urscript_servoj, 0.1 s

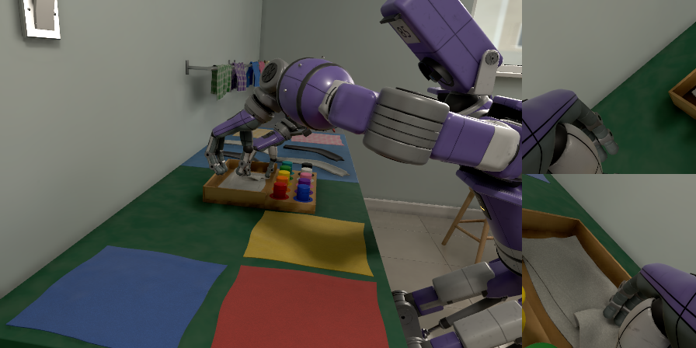R joints 123 60 -91 102 73 -42 19, 624 -204 33, 14 7 -99, 87 47 16, 51, tips 15 14 125, 21 79 126, 4 79 126, -12 80 122. L joints 142 44 -92 97 74 -71 49, 634 150 144, 0 0 -100, -99 13 0, 22, tips 15 -28 124, 21 -65 125, 4 -65 125, -13 -66 122. Torso joints 237. Base. Camera 460 949 385, 13 -95 -29, -99 -15 6
servoj([2.1515, 1.0535, -1.5823, 1.7744, 1.2746, -0.7263, 0.3379]) # right
rq_move(121) # right
set_thumb([0.015, 0.014, 0.125]) # right
set_index([0.021, 0.079, 0.126]) # right
set_middle([0.004, 0.079, 0.126]) # right
set_ring([-0.012, 0.080, 0.122]) # right
servoj([2.4747, 0.7688, -1.6127, 1.6873, 1.2888, -1.2330, 0.8520]) # left
rq_move(197) # left
set_thumb([0.015, -0.028, 0.124]) # left
set_index([0.021, -0.065, 0.125]) # left
set_middle([0.004, -0.065, 0.125]) # left
set_ring([-0.013, -0.066, 0.122]) # left
set_torso([0.237])
set_base([0.000, 0.000, 0.0000])

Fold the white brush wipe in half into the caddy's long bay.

servoj([2.1402, 1.0514, -1.5843, 1.7704, 1.2643, -0.7157, 0.3415]) # right
set_index([0.021, 0.080, 0.126]) # right
set_ring([-0.012, 0.080, 0.121]) # right
servoj([2.4739, 0.7671, -1.6132, 1.6846, 1.2889, -1.2325, 0.8510]) # left
set_index([0.021, -0.065, 0.126]) # left
set_ring([-0.012, -0.066, 0.121]) # left
